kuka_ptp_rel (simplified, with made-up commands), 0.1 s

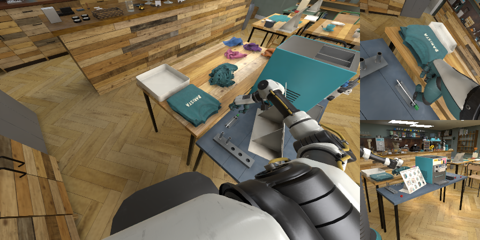R joints 8 64 80 92 -70 -60, 418 -538 876, 2 -5 -100, 70 71 -3, 11, tips 17 28 106, 18 64 108, 7 43 74, -10 40 66, -21 39 60. Torso joints 358. Base. Head -20 52. Camera 75 -32 1450, 56 -21 -80, -34 -94 1

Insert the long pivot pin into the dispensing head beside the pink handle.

PTP_REL {A1 0.74, A2 -2.34, A3 -2.90, A4 -2.63, A5 2.53, A6 2.16}
GRIP(8.7)
SET_thumb({thumb_x -0.8, thumb_y 0.5, thumb_z 1.0})
SET_index({index_x -1.0, index_y 2.0, index_z 1.0})
SET_middle({middle_x -0.9, middle_y -0.6, middle_z 0.4})
SET_little({little_x -1.0, little_y 0.0, little_z 1.0})
